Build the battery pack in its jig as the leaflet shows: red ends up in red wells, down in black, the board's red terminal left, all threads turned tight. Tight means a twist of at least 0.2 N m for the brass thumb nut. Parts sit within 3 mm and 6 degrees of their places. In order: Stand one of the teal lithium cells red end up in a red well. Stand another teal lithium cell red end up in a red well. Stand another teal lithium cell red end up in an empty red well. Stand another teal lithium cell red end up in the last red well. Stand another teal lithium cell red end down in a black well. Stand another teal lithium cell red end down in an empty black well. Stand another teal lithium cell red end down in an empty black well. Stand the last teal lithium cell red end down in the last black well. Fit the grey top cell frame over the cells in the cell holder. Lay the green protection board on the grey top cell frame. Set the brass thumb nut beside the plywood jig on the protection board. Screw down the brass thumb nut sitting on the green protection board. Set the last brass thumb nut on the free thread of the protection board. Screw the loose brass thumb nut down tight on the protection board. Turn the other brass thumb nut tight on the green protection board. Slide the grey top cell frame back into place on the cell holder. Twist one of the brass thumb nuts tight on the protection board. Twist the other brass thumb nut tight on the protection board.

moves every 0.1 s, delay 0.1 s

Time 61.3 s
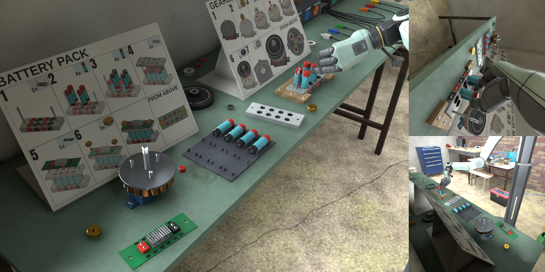C536 R586636531442555560430504428009t520538648i521577650m508554575r486552567e627585438

R494470492503506496500t500498500m500500502r500499503
R490474487500508496500t500497500m500496505r500499506
R486479482499510495500i500501500m500499507r500499506
R480488473497512495500m500498506r500499506
R475497466494515495500m499501507r500498505
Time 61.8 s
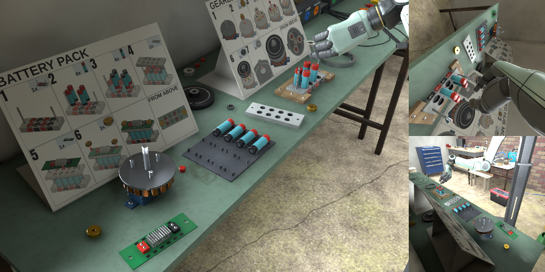C536 R581622525457559568421513440011t520535648i521578650m509552581r487551573e623592424

R474501465494516495500m499500506r500498505
R475502467495516496500m500502504
R477502468495517498500m500500503
R478502469496517498500m500500502
R479502470497517499500
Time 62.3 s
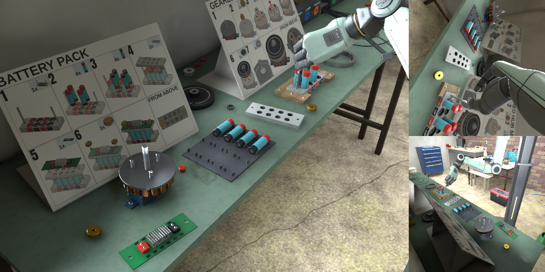C536 R569623506485569571407515466011t520535648i521578650m508552589r487549579e619597400

R479502471497517499500
R479502472498517500500
R480502473499517501500
R481502474500516501500
R482502475501515501500
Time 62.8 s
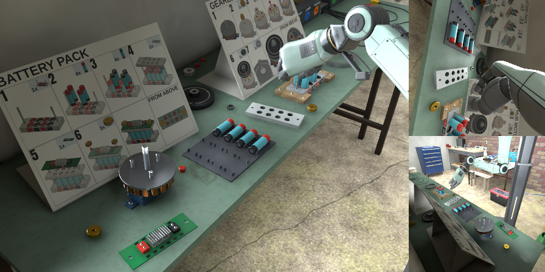C536 R559624490510572569401515498011t520535648i521578650m508552589r487549579e624597384

R482502476501515502500
R482503475501515503500
R482502475502514503500
R482503475503514503500
R482503474503514504500
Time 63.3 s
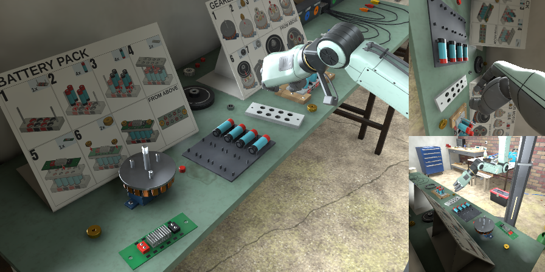C536 R549625476527570566404511527011t520535648i521578650m508552589r487549579e630596383

R481502473504513505500
R481502472505513505500
R479504470505512506500
R477506467506512507500
R479511468506511507500
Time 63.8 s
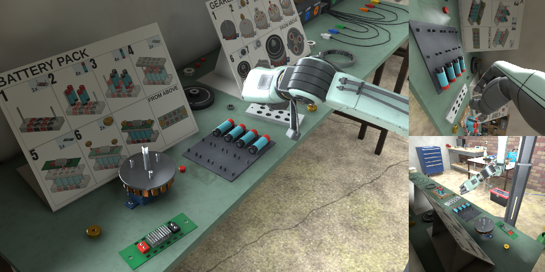C536 R539627459536567565413498550011t520535648i521578650m508552589r487549579e629597388

R483520476506510505500
R489527485505508503500
R495525493503506502500
R498518498501504501500
R500509500
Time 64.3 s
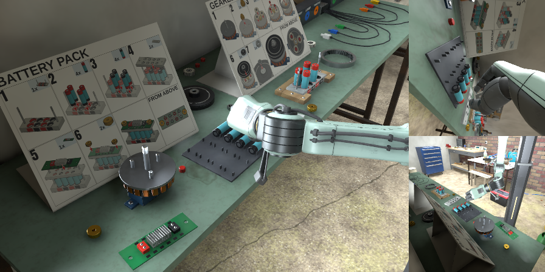C536 R532638450541563565423486562011t520535648i521578650m508552589r487549579e621597390

R500502500500500500500
hold
hold
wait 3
R501508499
R501516499
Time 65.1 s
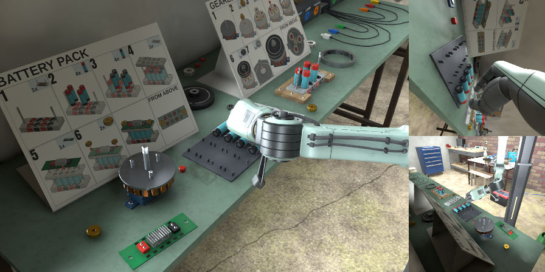C536 R532639450542563565423486563011t520535648i521578650m508552589r487549579e620597390

R501518500
R500516500
R500514500
R500512499
hold
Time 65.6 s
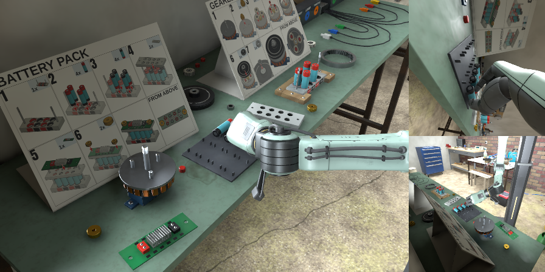C536 R533648450542563565423486563011t520535648i521578650m508552589r487549579e619597391

R500502500
hold
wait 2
Rt500503501
hold
Rt500504500
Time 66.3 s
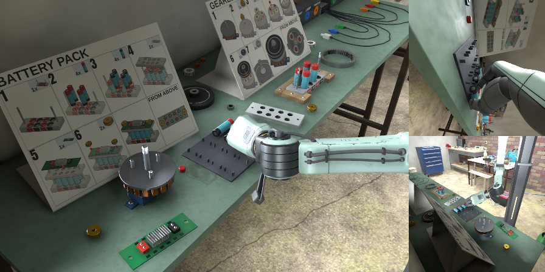C536 R533649449541563565423486563011t520536648i520578650m508552589r487549579e619597391

Rt500506500
Rt500506500
hold
Rt500502499i501496499
Rt500506497i501491498m500500497r500500498
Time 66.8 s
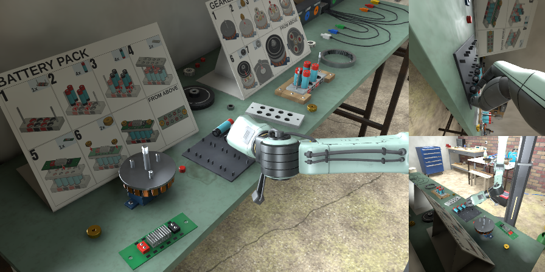C536 R533649449541564565423486563005t520542649i520579650m508552589r487549579e619597391

Rt501511496i502486497m500500496r500500496
Rt501512496i502487497
Rm500500496r500500497
Rm500500496r500500497
Rm500500496r500500497
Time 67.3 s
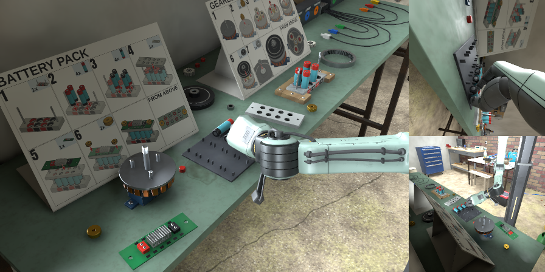C536 R533649449542563565423486563004t519541649i521576650m508552584r487549575e618597391

Rm500500496r500501497
R500499500499499500500m500500496r500501497
R500492500498499501500
R501484500496498501500t502510497i502490497m500501497r500501497
R501483500493497502500t501506498i500494498
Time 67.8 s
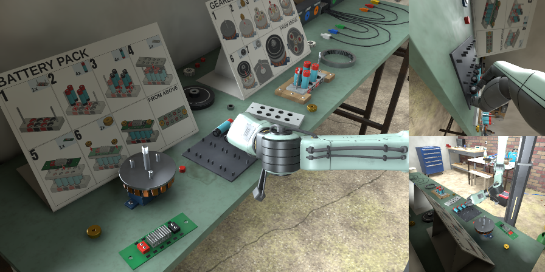C536 R533647449540565564423487562003t519542648i521576650m508553578r487550570e620597390

R500487501490497503500r500501498
R500489500489496504500t501507498i501493498
R499489500488495504500t501509498i501492498
R499490499487495504500t501510498i501491498r500501500
R498489499486495505500t501511497i501489497
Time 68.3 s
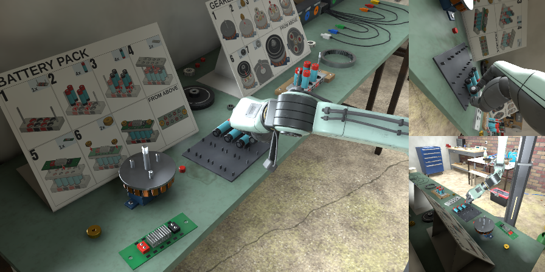C536 R532641449531580552418495558004t520542648i521576650m508553577r487551568e625597390

R498489499485495506500t502512496i502488496m500501499
R498490498485494505500
R497491497484494505500i502488497
R496492497483494506500r500500499
R495493497483494506500
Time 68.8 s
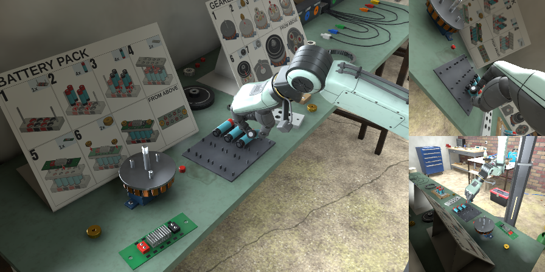C536 R530636446518594528413502549004t520542648i521577650m508554576r487552568e627597388

R495494497484494506500
R495495496484494505500
R495495496483494505500
R494496496483494506500
R494496496483493506500
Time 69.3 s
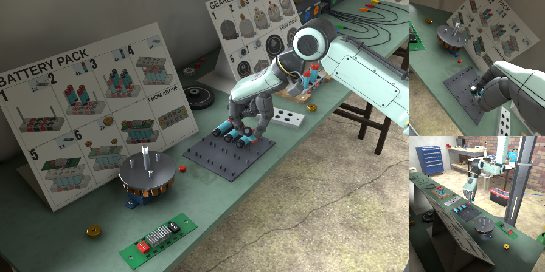C536 R527633443506600498407506536004t520542648i521577650m508554576r487552567e622597390

R494497496483493506500
R494498496483494505500
R494500495484494505500
R494501496484495505500
R494502496485495505500
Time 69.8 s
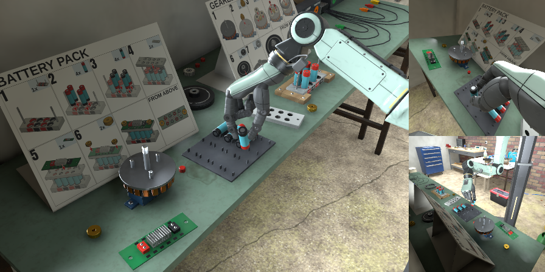C536 R523632439498594467403506522004t520542648i521577650m508554576r487552567e615597396

R494503496487495504500
R495504497488495504500
R496506498488496504500
R497507498489497504500t501510497i502489497
R498509498491497503500t501511497i502487497
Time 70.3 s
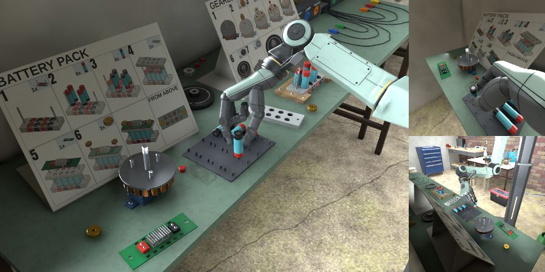C536 R520634436495583444401502512004t520542648i521577650m508554576r487552567e610596403

R498511499493497502500
R499514499495498501500i501487496
R499514499i501488496
R500512500
R501507500t501510497i501491497
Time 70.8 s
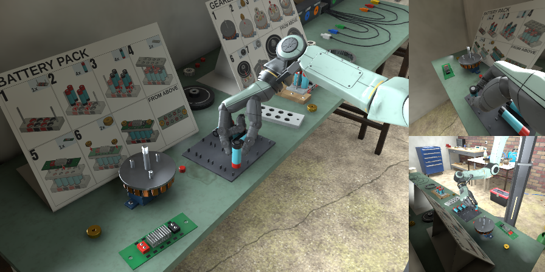C536 R519641435495577436400501508005t520541649i521576650m508554576r487552567e607595407

Rt501506498i501495498
Rt501505499i501496499m500499501r500500501
Rm500499502r500499502
Rt500504499i500496499
Rt500501500i500498500m500501500r500500499
Rt499500500i499500500m500501499
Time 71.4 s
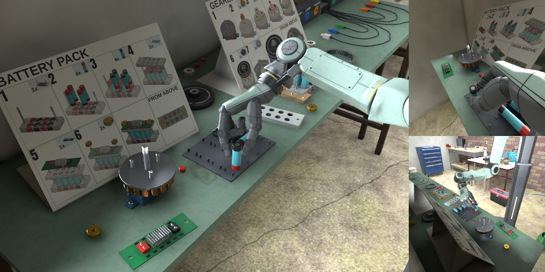C536 R519642435495577436400500508005t520541649i521577650m508553577r487551569e607595407

Rt500499500i500501500
Rm500500499
Rt500499500i500501500
Rt500497500i500503500
hold
Rt500496500m500499503r500499503
Rt500495500m500498508r500499506
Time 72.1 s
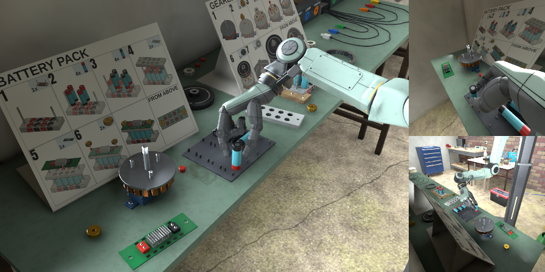C536 R519642435495577436400501508011t520537649i521581650m508554576r487551567e607595407

Ri500499500m500498509r500499506
Rm500498506r500499507
Rm500499504r500499506
Rm500500503r500499505
R499499500r500499503
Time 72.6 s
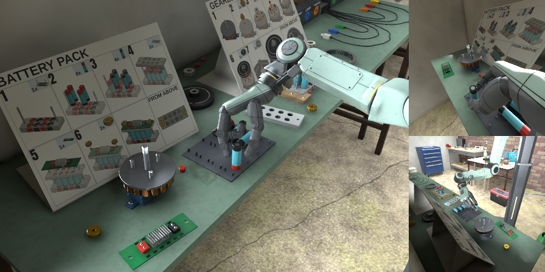C536 R519642435495577436400501508014t520533649i521580650m508551586r487549577e607595407

R499494500m500501502
R499488499499500501500m499501502
R499487499
R499489499
R499493499
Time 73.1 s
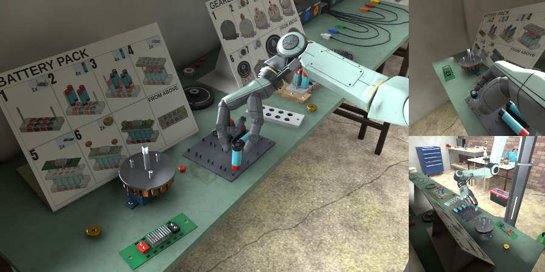C536 R519637435494577436400500508014t520533649i521580650m508552589r487548579e607595407

hold
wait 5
Rt500504500i500497500
Rt500505500i500496500
Rt499505500i500495500
Rt499505500i500495500
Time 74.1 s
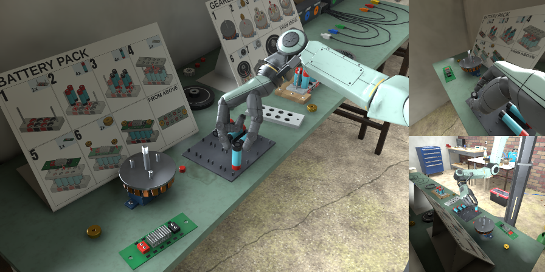C536 R518636435494576436400500508010t520536649i521578650m508552589r487548579e607595407

Rt499505500i500495500m500500501
Rt500502499i500498499
Rt501507498i501493498m500500498r500500498
Rt501511496i502489496m500500496r500500496
Rt501513496i502488496
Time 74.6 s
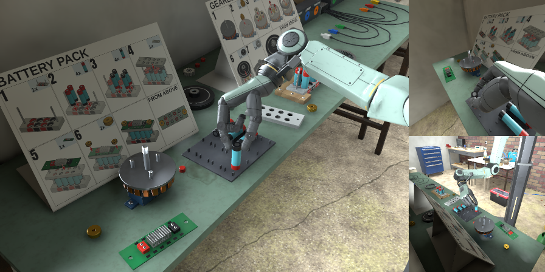C536 R518636435494576436400500508006t519538649i521575650m508552589r487548579e607595407

Rt501513496i502488496m500500496r500500496
Rm500500496r500500497
Rr500500497
Rm500500496r500501497
R500494500
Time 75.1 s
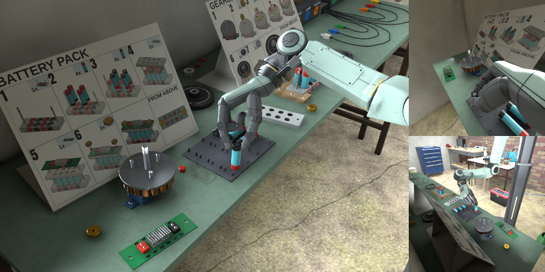C536 R518636435494576436400500508005t519539648i521574650m508552583r487548573e607595407

R500483500m500500496r500501497
R502474503500501500500
R505468507500503500500m500501497r500501497
R511470517500506500500
R519477530500507500500
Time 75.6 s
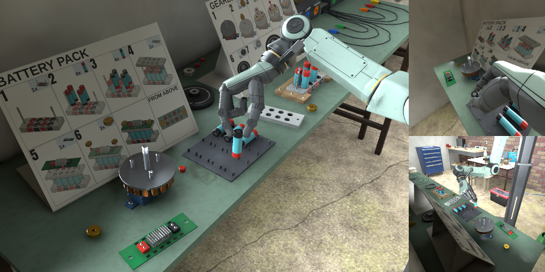C536 R519626436493577436401500511005t519539648i521574650m508553578r487550569e608595407

R524484539500508500500t502513497m500501499r500501499
R527490544500509499500
R528493545500509499500
R528494545500509500500
R528494545500510500500
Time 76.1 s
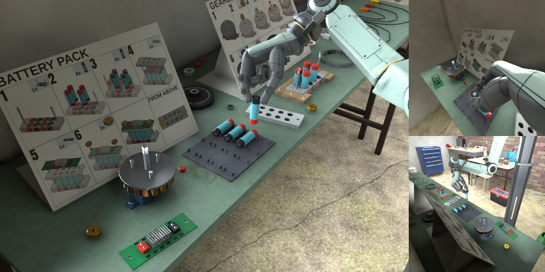C536 R532617458482577439404500527006t520539649i521574650m508554576r487551567e610594413

R528493545500510499500
R528493545500510499500
R528493545501510500500
R528494545501510500500
R527493545500510499500
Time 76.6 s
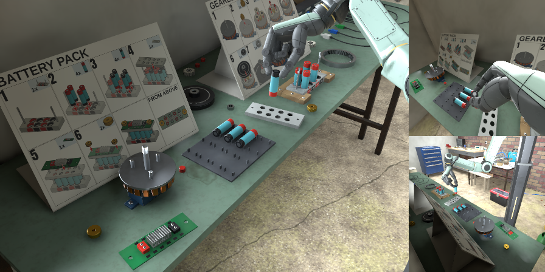C536 R547613483471577443411499545006t520539649i521574650m508554576r487551567e613591424

R527493545500510499500
R528493545501510500500
R528493544501510500500
R527493544501510499500
R527493544501510499500
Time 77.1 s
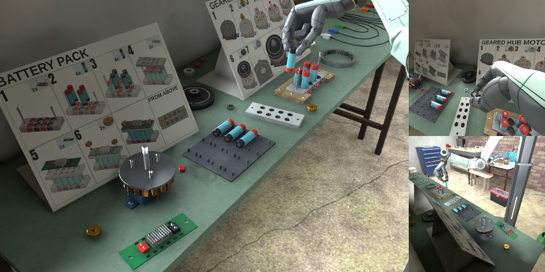C536 R561610508460577450421499562006t520540649i521574650m508554576r487551567e617586438

R528495544501509500500
R524503539501508500500
R518515528501507499500
R510522516500505499500
R504521507501503500500
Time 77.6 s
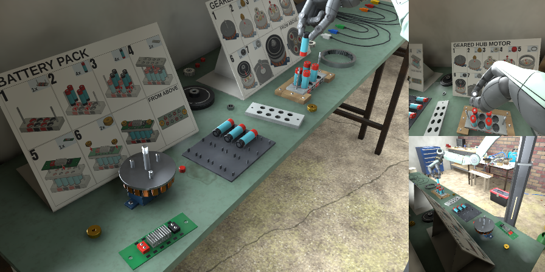C536 R575611531453577457432499573006t520540649i521574650m508554576r487551567e623578450

R501515501501502500500
R500507499
hold
hold
hold
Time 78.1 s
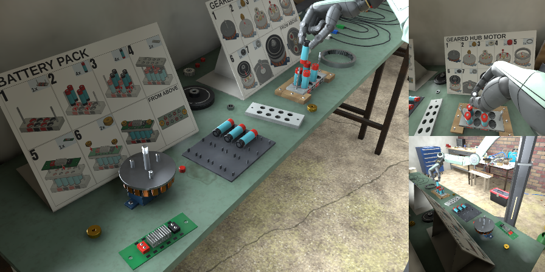C536 R576617533451577459435499576006t520540649i521574650m508554576r487551567e623578450

hold
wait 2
R500509500
R499518500500500499500
R499524500
R500525500
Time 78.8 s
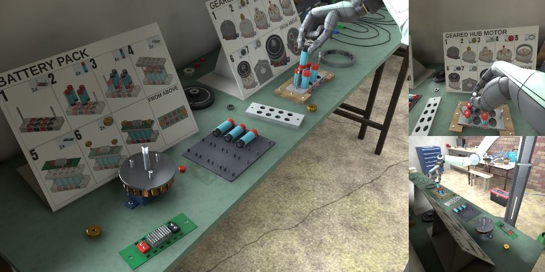C536 R575623533452577459434500575006t520540649i521574650m508554576r487551567e623578450

R501521500
R501516500
R500512500
R500510500
R500509500
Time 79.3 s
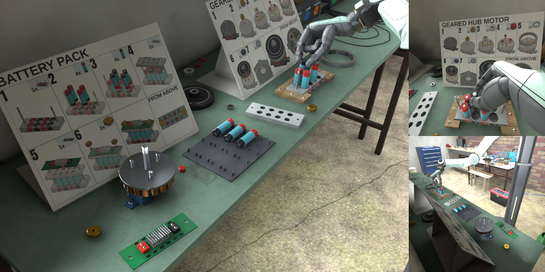C536 R575633532452577459434500575006t520540649i521574650m508554576r487551567e623577451

R500509500
hold
R500501500
hold
R500500500
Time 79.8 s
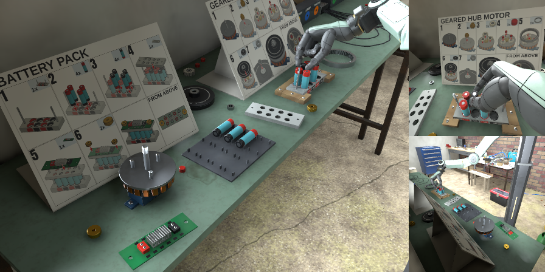C536 R575636532452577459434500576006t520539649i521574650m508554576r487551567e623577452

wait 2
Rt501510497i501491498
Rt500503499i500497499
Rt500499500i500501500
hold
Rt500499500
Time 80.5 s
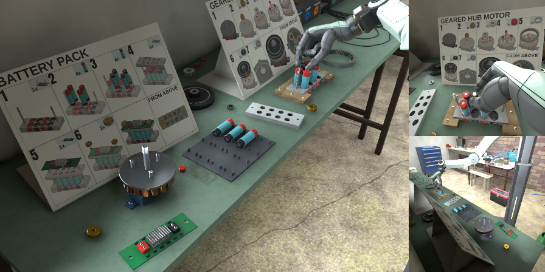C536 R575636533452578459434500576008t520538649i521576650m508554576r487551567e623577452

Ri500501500
Rt501498500i500502500
hold
Rt500498500m500499502r500499502
Rt499498500m500501504r500498506
Ri499499500m500500506r500497508
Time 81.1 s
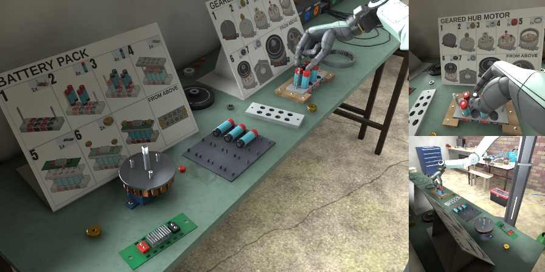C536 R575636533452578459434500576011t520536649i521578650m508554576r487551567e623577452

Rm500497507r500498508
R500498500i500499500m500498508r500500506
R500489500r500500504
R499480499501500499500m500501504
R496475495504500497500m500501503
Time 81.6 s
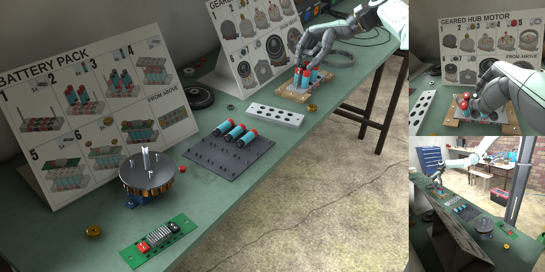C536 R575634533452577459435500576011t519534649i521578650m508552587r487548578e623577451

R494475490507500495500m500500502r500500501
R491477487508500494500
R486485480508500492500
R482493474509499491500
R479497469510499491500
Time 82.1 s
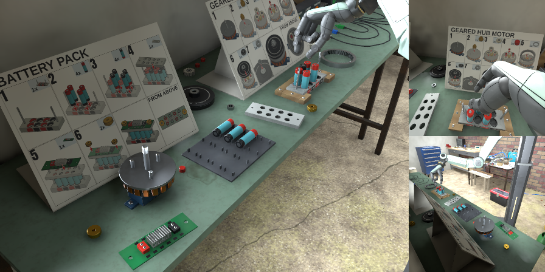C536 R572622527461587470435497576012t519534649i521578650m508552590r487548580e620585439

R476500465512499490500
R475502463513499489500
R475502463513499489500
R475503464513500489500
R476503465513500488500
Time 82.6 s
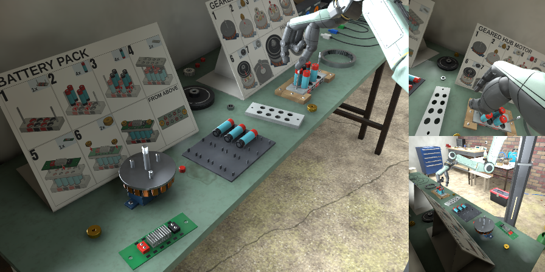C536 R560622509480598492433492574011t519534649i521578650m508552590r487548580e615594415

R477503466513499488500
R478503467513499489500
R479503468512499490500
R480503470512499490500
R480504471512500490500
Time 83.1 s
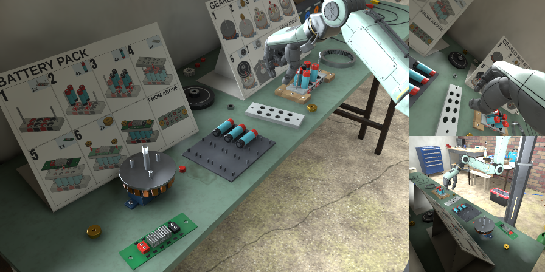C536 R548624491502598517430489571011t519534649i521578650m508552590r487548580e618597395

R480504471511500490500
R480504471511499490500
R480503471511499491500
R481503471511500491500
R481504471511500490500
